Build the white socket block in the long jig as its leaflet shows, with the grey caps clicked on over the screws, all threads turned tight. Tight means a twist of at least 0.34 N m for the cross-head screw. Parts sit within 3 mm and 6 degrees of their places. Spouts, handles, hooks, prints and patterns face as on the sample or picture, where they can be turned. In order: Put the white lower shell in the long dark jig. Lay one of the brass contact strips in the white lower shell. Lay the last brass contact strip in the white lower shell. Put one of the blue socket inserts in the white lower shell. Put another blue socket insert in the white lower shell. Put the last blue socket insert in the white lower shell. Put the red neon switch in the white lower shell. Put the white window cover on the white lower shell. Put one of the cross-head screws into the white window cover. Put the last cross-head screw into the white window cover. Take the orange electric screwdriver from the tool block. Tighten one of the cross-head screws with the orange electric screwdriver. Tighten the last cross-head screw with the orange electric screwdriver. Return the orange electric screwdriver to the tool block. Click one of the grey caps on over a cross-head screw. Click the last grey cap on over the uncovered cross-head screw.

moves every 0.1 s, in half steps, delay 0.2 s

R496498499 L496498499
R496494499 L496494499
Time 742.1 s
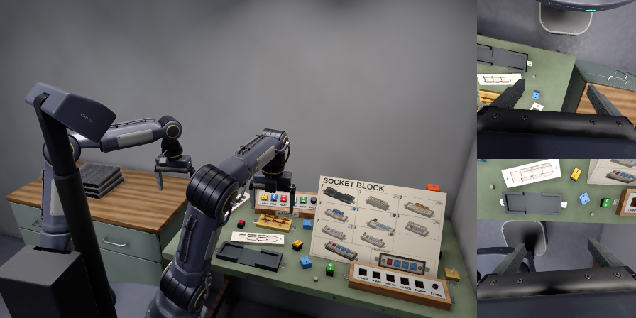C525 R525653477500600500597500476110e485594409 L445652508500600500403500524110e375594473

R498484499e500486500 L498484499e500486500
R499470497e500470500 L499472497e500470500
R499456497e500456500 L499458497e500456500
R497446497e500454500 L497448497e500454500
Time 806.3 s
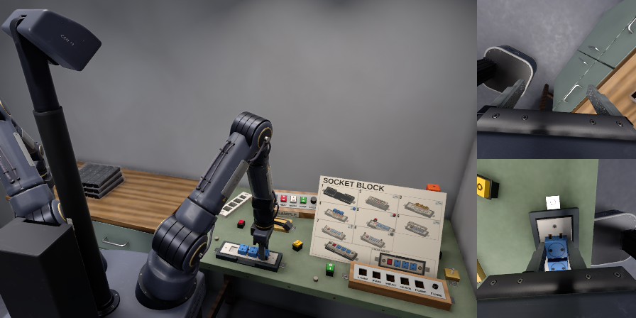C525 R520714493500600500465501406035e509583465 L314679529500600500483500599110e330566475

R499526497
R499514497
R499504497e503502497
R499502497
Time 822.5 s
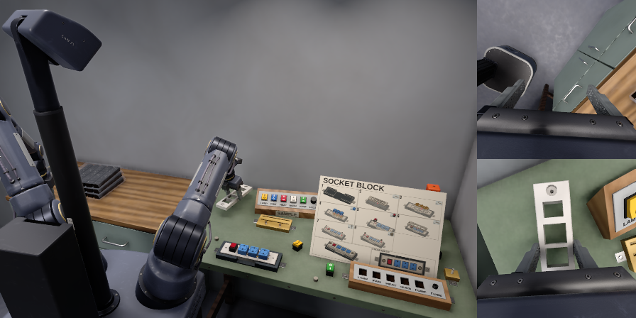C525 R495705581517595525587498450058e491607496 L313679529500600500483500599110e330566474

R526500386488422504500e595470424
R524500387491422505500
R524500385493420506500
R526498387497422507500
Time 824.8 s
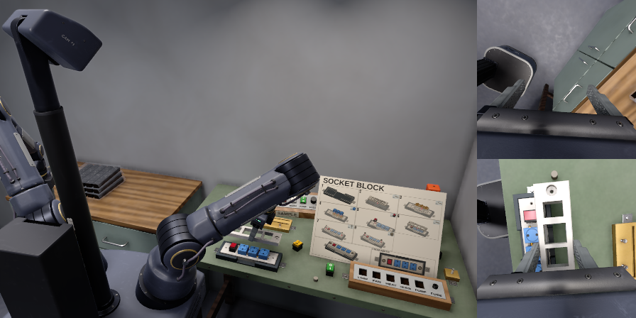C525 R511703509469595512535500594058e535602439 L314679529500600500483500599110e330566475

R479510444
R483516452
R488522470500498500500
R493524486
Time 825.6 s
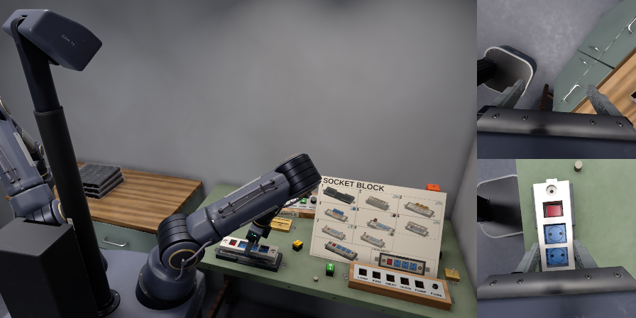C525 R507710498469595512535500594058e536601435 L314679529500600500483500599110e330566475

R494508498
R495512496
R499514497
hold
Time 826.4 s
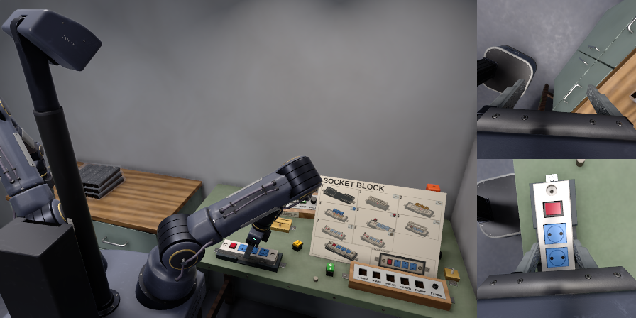C525 R506713498469595511535500594058e537603437 L314679529500600500483500599110e330566475

hold
hold
hold
hold
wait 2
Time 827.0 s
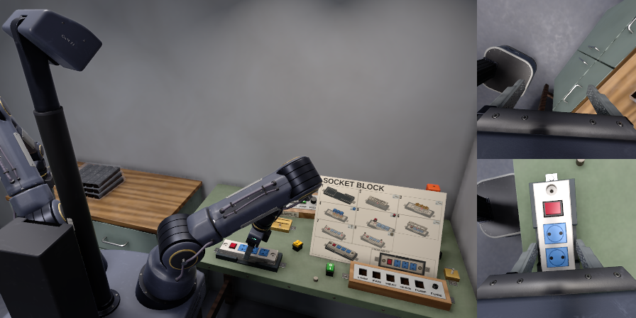C525 R506714498469595511535500594068e537603437 L314679529500600500483500599110e330566475

R500492500
R500482500
R499468497
R499460497
R499464497
R498474499
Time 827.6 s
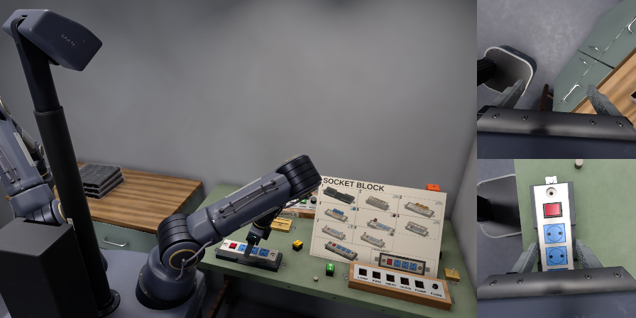C525 R507709498469595511535500594068e535600435 L314679529500600500483500599110e330566475

hold
hold
hold
hold
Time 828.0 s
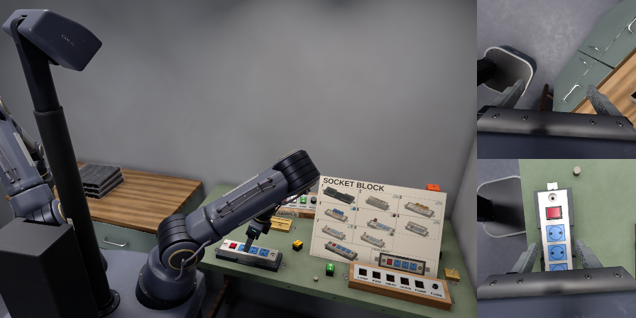C525 R506705498469595511535500594068e534598434 L314679529500600500483500599110e330566475

hold
R504498510501500498460
R511498526499502493460
R522498552496502488460
R533498574495500485500
R543498592494500483460
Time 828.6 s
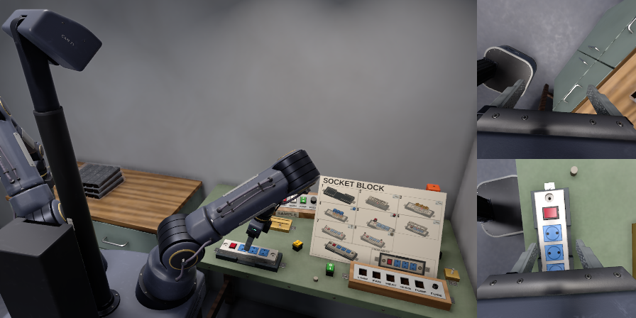C525 R508705502472595511535500594068e533598439 L314679529500600500483500599110e330566475

R548498601493500480470e489532586
R548496605492500477500e483536590
R548496605492500477500
R544496599493500480500
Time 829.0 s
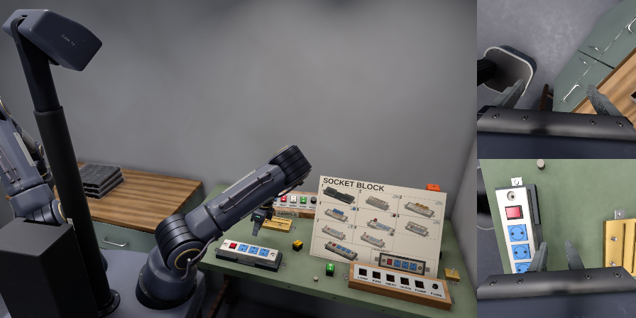C525 R517705521484599506535500594028e531604455 L314679529500600500483500599110e330566475

R541498587494500483500
R529498561497500486500
R519498540497500490500
R509498516
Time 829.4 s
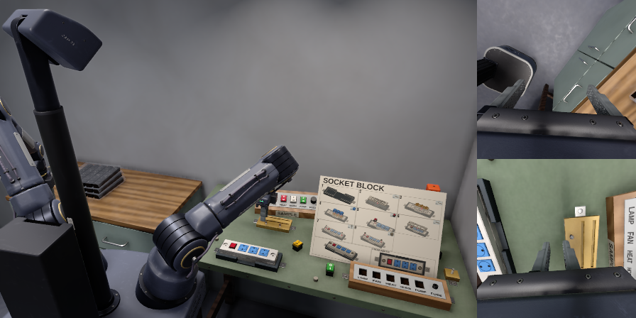C525 R525705541497600500535501594022e525611471 L314679529500600500483500599110e330566474

R502498505501500498500
hold
hold
hold
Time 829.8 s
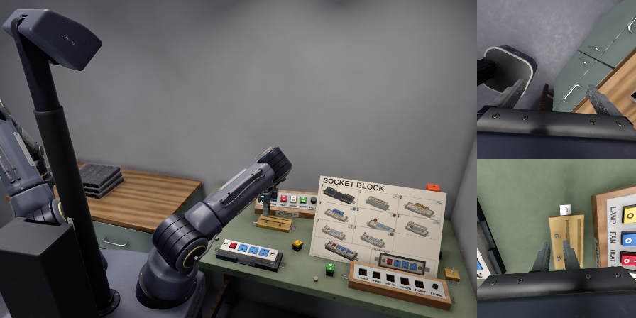C525 R527704544500600500535500594022e524612473 L314679529500600500483500599110e330566474

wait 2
R501508498
R501520498
R499536497
R498546499
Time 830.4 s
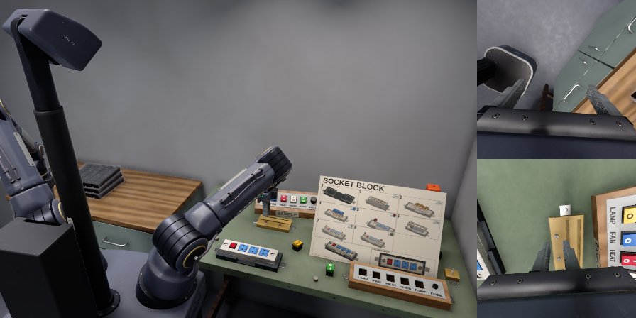C525 R527706544500600500535500594022e524613474 L314679529500600500483500599110e330566474

R498540499
R499528497
R501512498
hold
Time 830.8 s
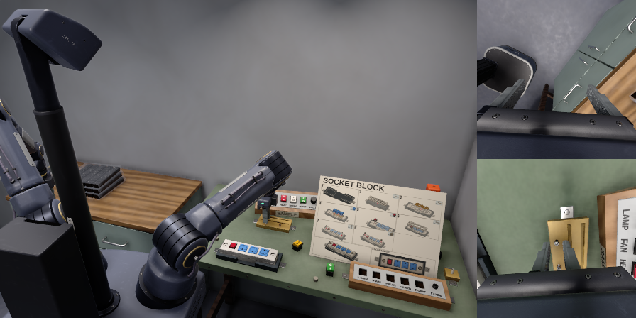C525 R527714544500600500535500594022e524617475 L314679529500600500483500599110e330566474

hold
R498498499
hold
hold
hold
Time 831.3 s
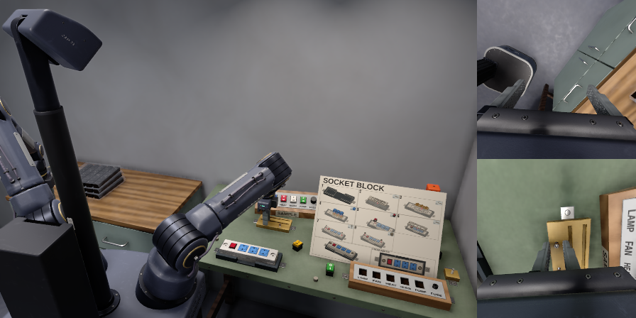C525 R527715544500600500535500594022e524618476 L314679529500600500483500599110e330566474

hold
R499498497500500500478
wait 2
R501498498
hold
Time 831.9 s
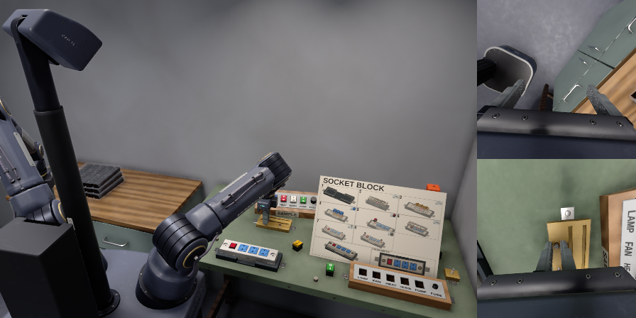C525 R526715544500600500535500594008e524618476 L314679529500600500483500599110e330566474

hold
R501492498
R499482497
R497462497
R494438493500502500500e500468485
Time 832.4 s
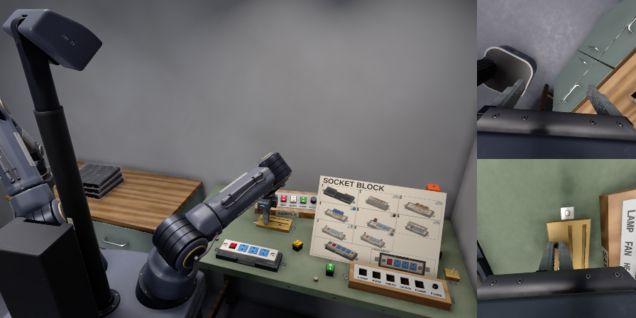C525 R527714544500600500535500594007e524617475 L314679529500600500483500599110e330566474

R478432478500506500500
R454448454500512500500
R431468436500516500500
R419486427500518500500
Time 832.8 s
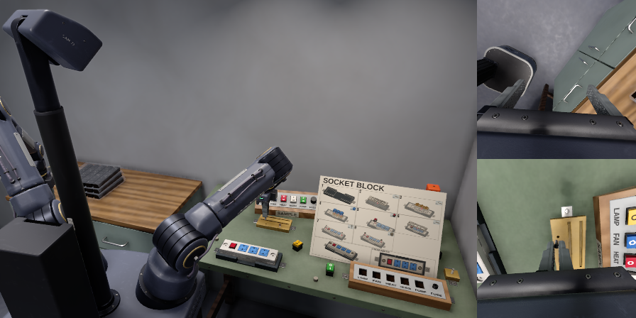C525 R524703542500600500538500593007e524607470 L314679529500600500483500599110e330566474

R419498427500518500500
R418504424499520502500
R420502425499520502500e483460483
R420502425499520502500e482464486
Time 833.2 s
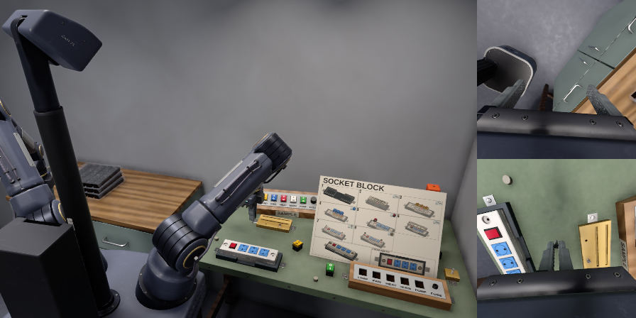C525 R508701527501600501549499587007e521595464 L314679529500600500483500599110e330566474

R421500428500518500500e476464490
R430500433500516500500
R445500448499514502500
R463500464499510502500
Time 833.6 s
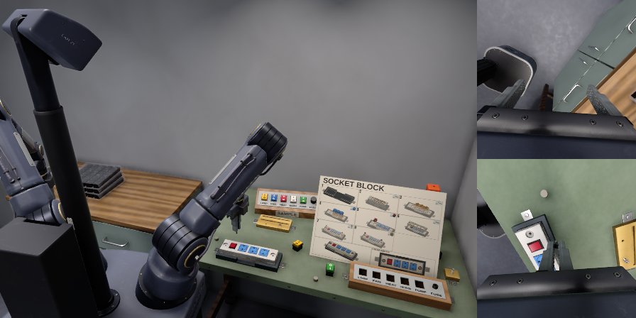C525 R492701513501600501560499580007e516587461 L314679529500600500483500599110e330566475

R480500481
hold
hold
hold
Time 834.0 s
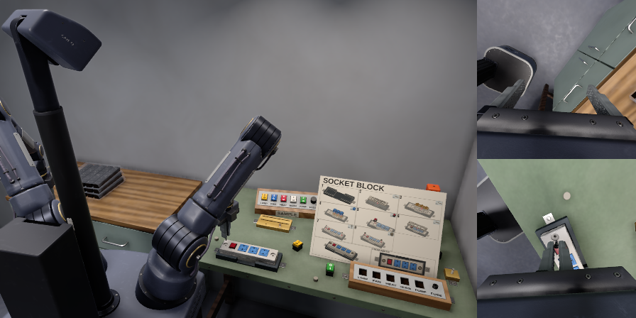C525 R485701506500600500565500576007e514585461 L314679529500600500483500599110e330566475

hold
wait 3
R499508497
R499518497
R499526497
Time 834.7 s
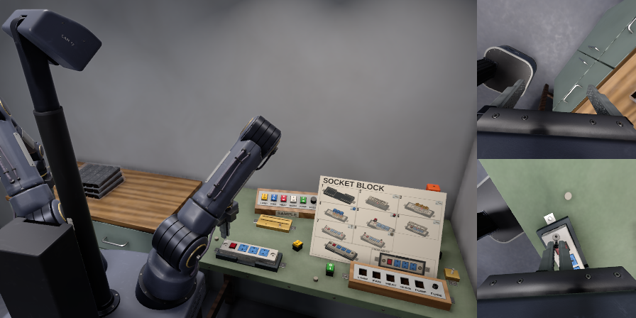C525 R485702506500600500565500576007e514585462 L314679529500600500483500599110e330566474

R501528498
R501526498
R501522498
R499518497
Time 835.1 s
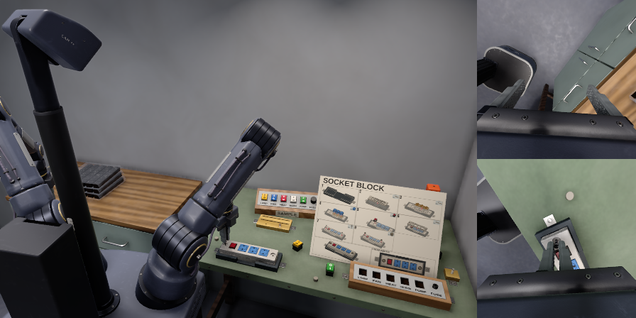C525 R485708506500600500565500576007e514589465 L314679529500600500483500599110e330566474

R501516498
R501510498
hold
hold
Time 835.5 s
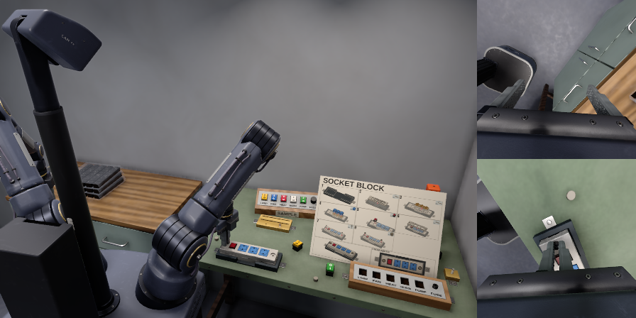C525 R485711506500600500565500576007e515590468 L314679529500600500483500599110e330566474

R498500499500502500515
hold
R498500499500500500500
R501500498
R501500498
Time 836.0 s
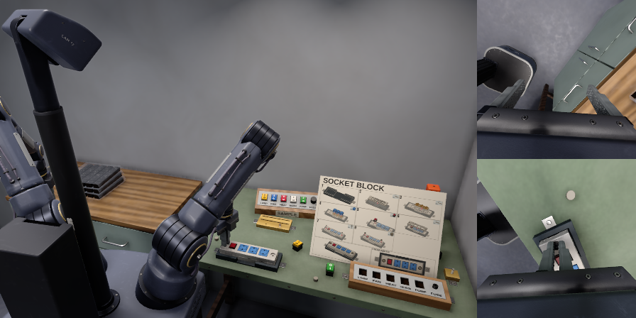C525 R485711506500600500565500576016e514590468 L314679529500600500483500599110e330566475

hold
R503494499
R504484500
R518474509
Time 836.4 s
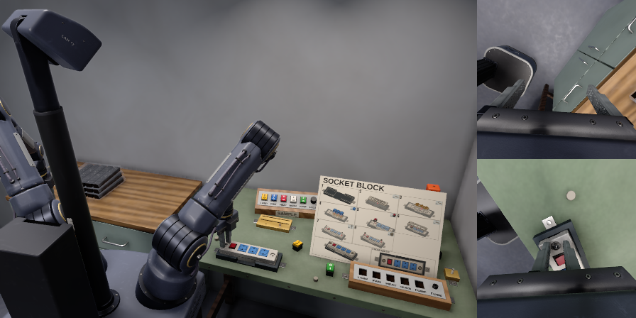C525 R485711506500600500565500576022e514590468 L314679529500600500483500599110e330566475

R540470523
R568476536
R585486547
R593494552e534534490
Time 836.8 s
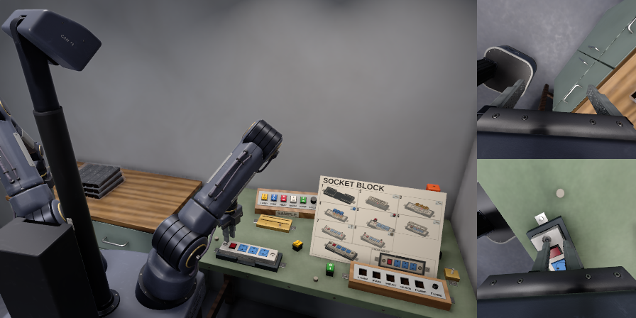C525 R492706511500600500565500576022e517589463 L314679529500600500483500599110e330566474

R595498553
R594498550
R593498552
R593498552
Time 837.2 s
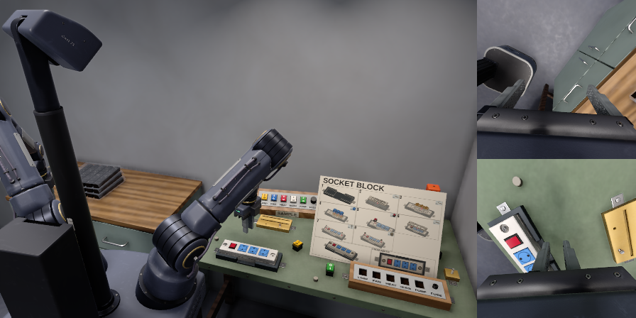C525 R512705522500600500565500576022e523596462 L314679529500600500483500599110e330567474

R593498552
R591496552
R581498545
R564498534
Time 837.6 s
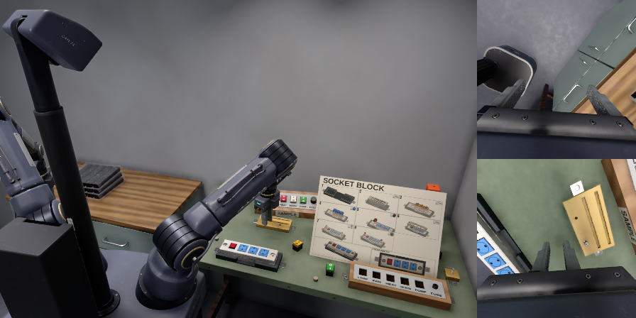C525 R531705533500600500565501576022e526606466 L314679529500600500483500599110e330566474

R544498524
R525498514
hold
hold
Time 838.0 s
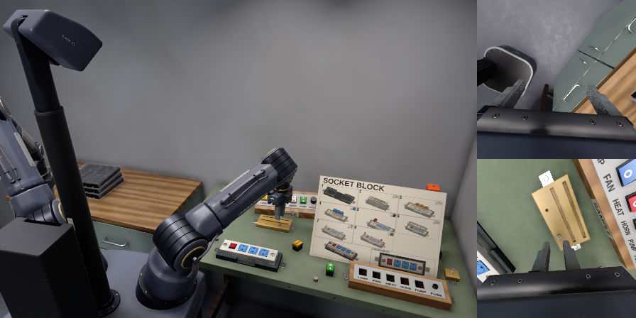C525 R541705539500600500565500576022e527612469 L314679529500600500483500599110e330566474

R499498497
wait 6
R498498499
hold
hold
hold
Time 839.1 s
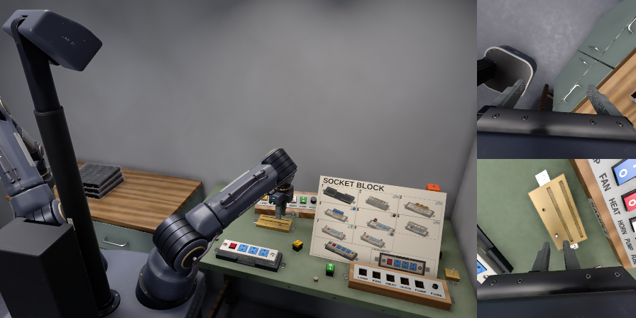C525 R541704539500600500565500576022e527612469 L314679529500600500483500599110e330566474

R498508499
R498520499
R497536501
R497544501
R498540499
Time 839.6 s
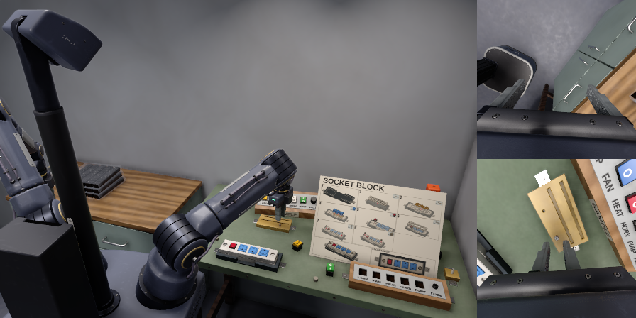C525 R541708539500600500565500576022e527614470 L314679529500600500483500599110e330566474

R501528498e505524504
R501514498
hold
hold
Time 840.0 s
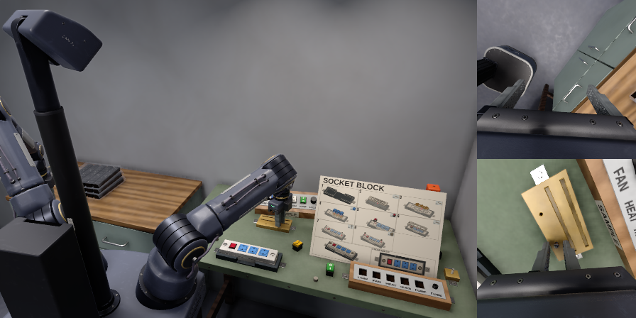C525 R540715539500600500565500576022e528619471 L314679529500600500483500599110e330567474

hold
R499498497500500500478
hold
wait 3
R500498500
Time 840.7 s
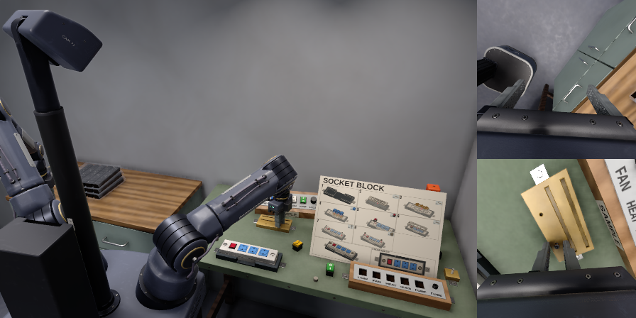C525 R540715539500600500565500576011e528619471 L314679529500600500483500599110e330567474

R500496500
R498486499
R499470497
R497444490
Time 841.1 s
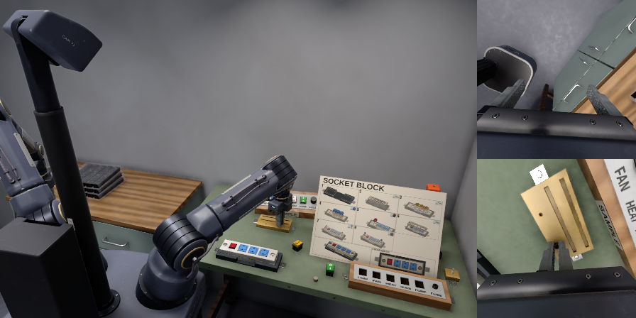C525 R540714539500600500565500576007e528618471 L314679529500600500483500599110e330567474

R494426476
R484436442
R476464409
R472486387e510436420
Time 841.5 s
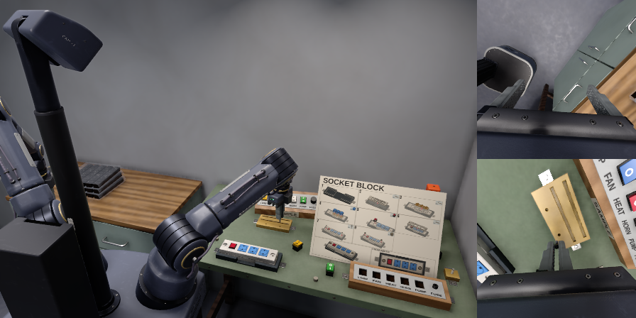C525 R539702535500600500565500576007e527607465 L314679529500600500483500599110e330567474

R472498386
R471502385
R472502387
R473502395
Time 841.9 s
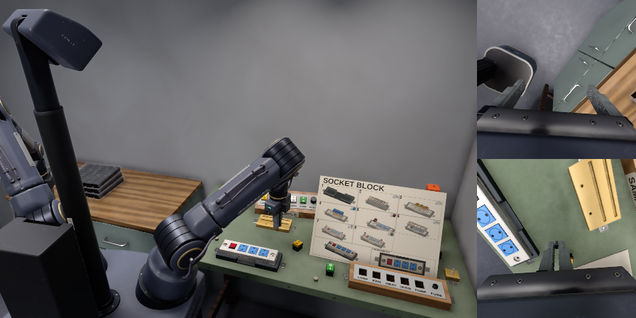C525 R533701512500600500565500576007e528594449 L314679529500600500483500599110e330566475

R477502402
R481500428
R487500456
R494500478
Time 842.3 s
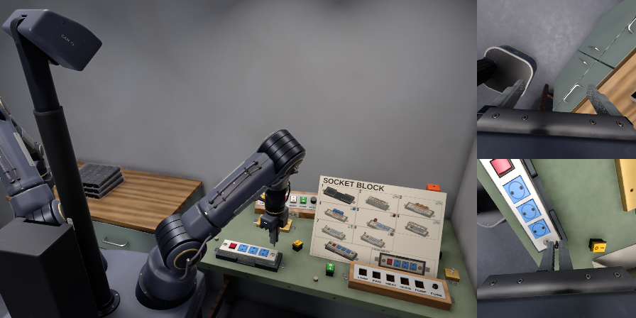C525 R529701493500600500565500576007e525586439 L314679529500600500483500599110e330566475

hold
hold
hold
hold
hold
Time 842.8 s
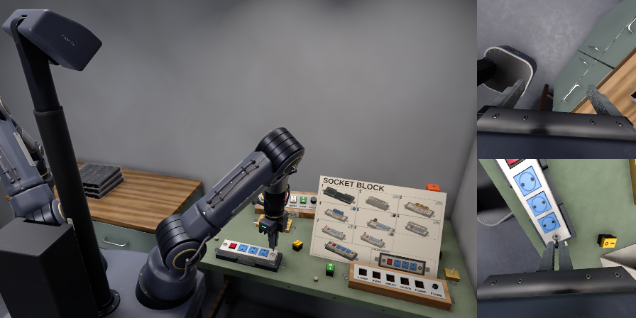C525 R528701490500600500565500576007e524585437 L314679529500600500483500599110e330566475

hold
R498508499
R496518499
R496526499
R498528499
R500526500e514520508
R498522499
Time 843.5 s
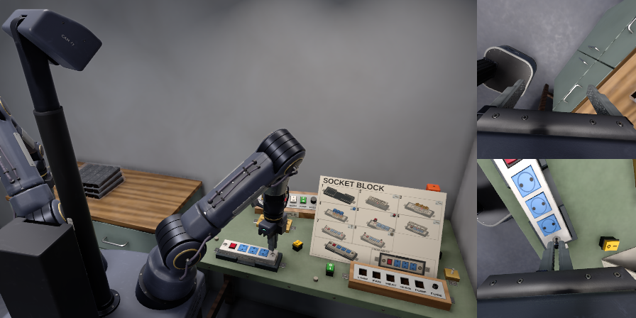C525 R527705490500600500565500576007e526588440 L314679529500600500483500599110e330566475

R501518498
R501514498
R501510498
hold
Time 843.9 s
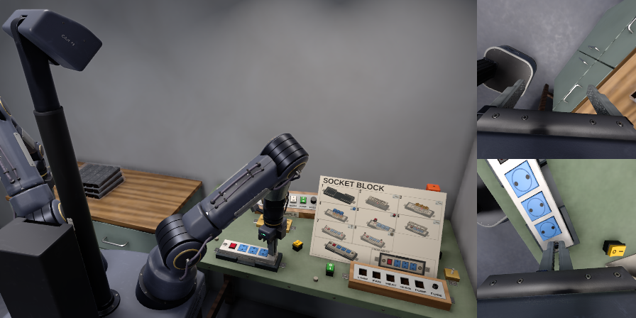C525 R528710490500600500565500576007e528591441 L314679529500600500483500599110e330566475

hold
R498500499500500500510
hold
hold
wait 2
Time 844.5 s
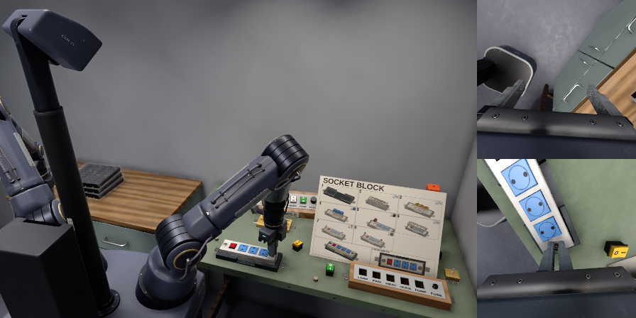C525 R528711490500600499565500576007e528591442 L314679529500600500483500599110e330566475

hold
R499498497
R499488497
R499478497
R501472498
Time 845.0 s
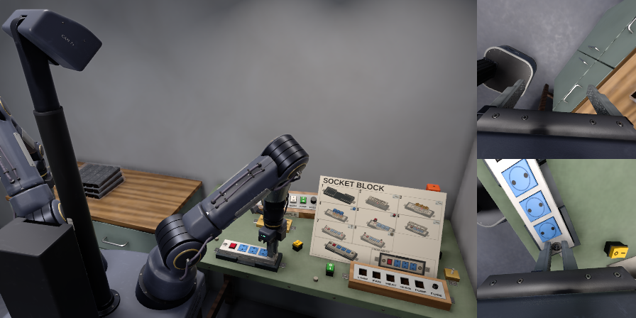C525 R527711490500600500565500576017e528590441 L314679529500600500483500599110e330566475

R501472498
R500482500
hold
hold
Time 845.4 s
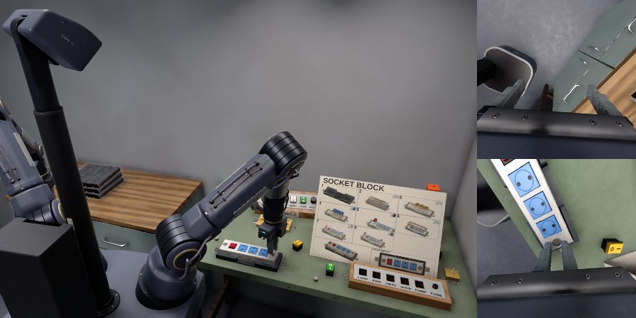C525 R527706490500600500565500576017e526587439 L314679529500600500483500599110e330566475

hold
R499498497
R501494498500504500540
R503486499500508500540
R506470502500518500540
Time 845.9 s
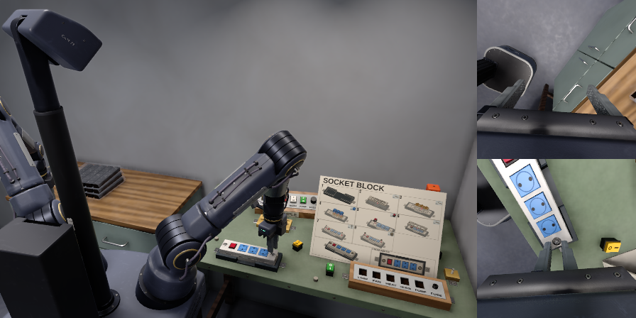C525 R527705490500600500566500575017e526587439 L314679529500600500483500599110e330566475

R509452504500530500540
R514430508503546499537
R517412511500558500500
R521400513500564500500
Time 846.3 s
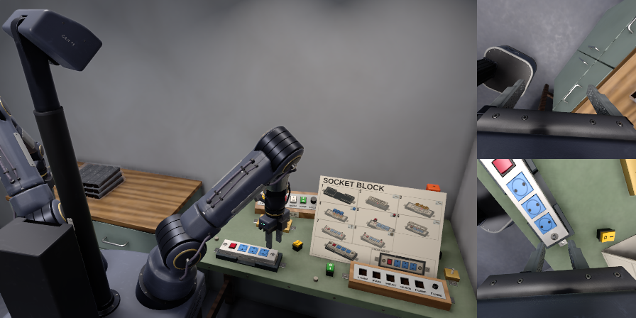C525 R530696491500600500580500561054e522582436 L314679529500600500483500599110e330566475

R522396515500566500500
R521398513500568500500
R521398513500568500500
R522398511500566500500
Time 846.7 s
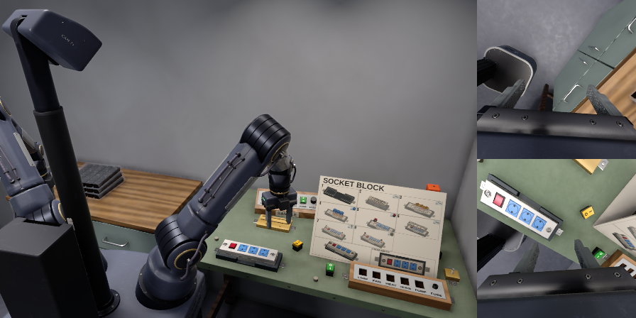C525 R534676495500600500598500518063e513573433 L314679529500600500483500599110e330566475

R521398513500566500500e477482489
R519408512500562500500e486488492
R518420509500554500500
R512442507500538500500
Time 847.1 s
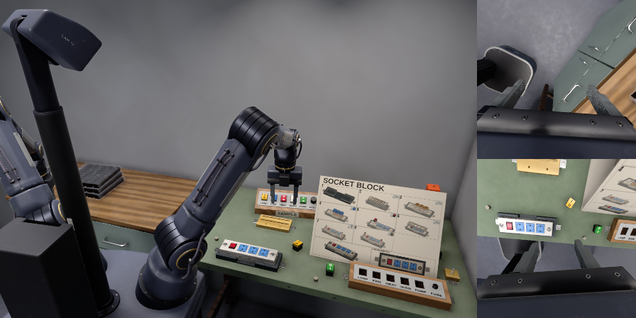C525 R538655497500600500596500472063e508569430 L314679529500600500483500599110e330566475

R509460504500526500500
R504480500500514500500
R503490499
hold
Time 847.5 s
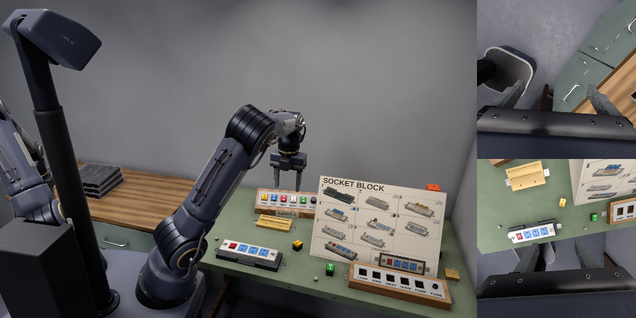C525 R540646499500600500588500452063e507568430 L314679529500600500483500599110e330566475

hold
R499500497
hold
hold
R500500496
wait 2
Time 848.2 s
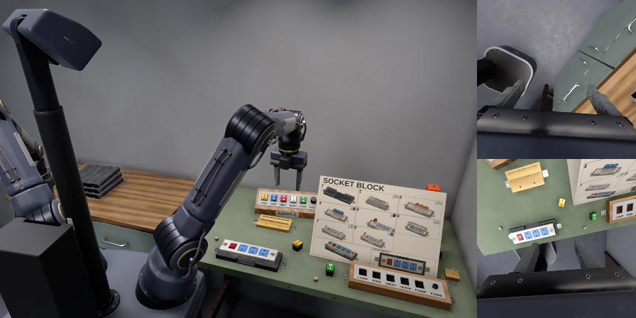C525 R540646499500600500588500452063e507568430 L314679529500600500483500599110e330566475

hold
B500498500
B500493501
B501485502
B501476504
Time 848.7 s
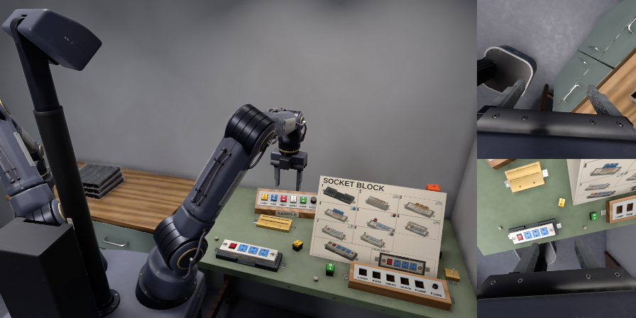C525 R540646498500600500588500452063e508568430 L314679529500600500483500599110e331566474

B501468505
B502460506
B502453507
B502447508
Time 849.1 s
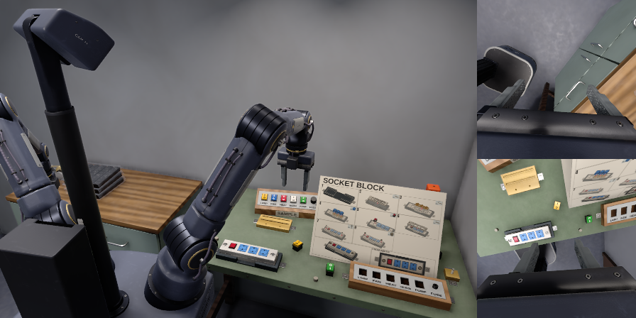C525 R550646498500600500588500453063e519568429 L323679526500600500482500598110e342566471

B502442509
B503436509
B504432510
B504428510
